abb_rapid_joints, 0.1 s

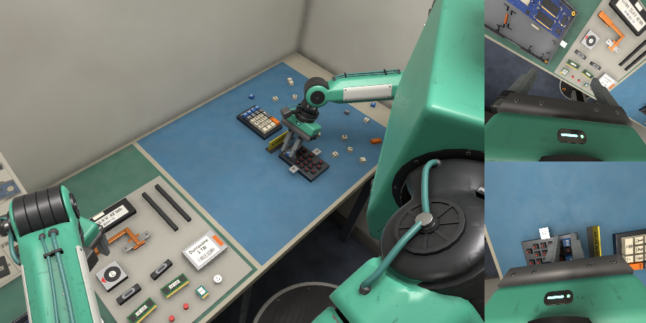R joints -23 43 -7 111 53 -64 -51, 349 -345 51, 15 33 -93, 91 -41 0, 22. L joints 46 50 -52 103 64 -97 42, 560 309 257, 0 0 -100, 0 -100 0, 110. Torso joints 871. Base. Camera 214 486 943, 21 -62 -76, -92 -39 6
T_ROB_R: MoveAbsJ [-23.2,43.5,-7.1,111.0,52.9,-64.4,-51.5], vmax, fine, tool0;
T_ROB_R: g_MoveTo 22.1;
T_ROB_L: MoveAbsJ [45.6,49.5,-52.0,102.8,63.9,-96.9,42.2], vmax, fine, tool0;
T_ROB_L: g_MoveTo 110.0;
Set_torso [871.4];
Set_base [0.0,0.0,0.0];

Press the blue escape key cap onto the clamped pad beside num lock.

T_ROB_R: MoveAbsJ [-20.7,43.5,-9.8,112.5,47.1,-69.6,-46.2], vmax, fine, tool0;
T_ROB_L: MoveAbsJ [45.6,49.5,-52.0,102.7,63.9,-96.9,42.2], vmax, fine, tool0;
Set_base [-0.2,-0.1,0.0];
